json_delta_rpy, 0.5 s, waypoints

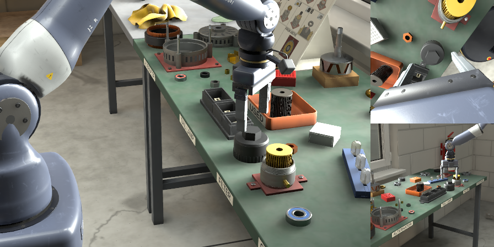R 571 234 95, 0 1 -100, -73 -68 -1, 96. Camera 121 -892 649, 23 87 -43, 97 -26 0

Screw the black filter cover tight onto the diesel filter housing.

{"arm": {"position": {"x": -0.7, "y": 0.8, "z": -72.4}}}
